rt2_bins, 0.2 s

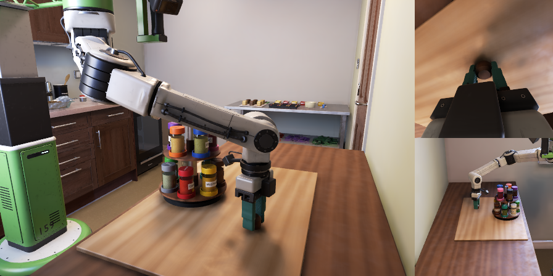R 874 -89 31, 0 0 -100, -27 -96 0, 35. Base. Camera 1017 -684 386, -39 89 -24, 92 40 -1

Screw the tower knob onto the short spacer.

0 126 129 150 128 129 130 187 128 128 128
